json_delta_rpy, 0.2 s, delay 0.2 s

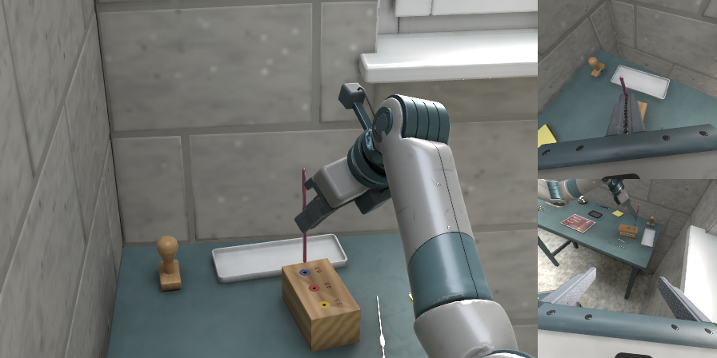R 604 -140 295, 23 75 -63, 96 -30 0, 128. L 781 367 147, 65 2 -76, 3 -100 0, 3. Camera -2 1053 784, 69 -54 -48, -63 -78 -2

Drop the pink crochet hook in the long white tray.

{"left": {"grip": 0.00}}
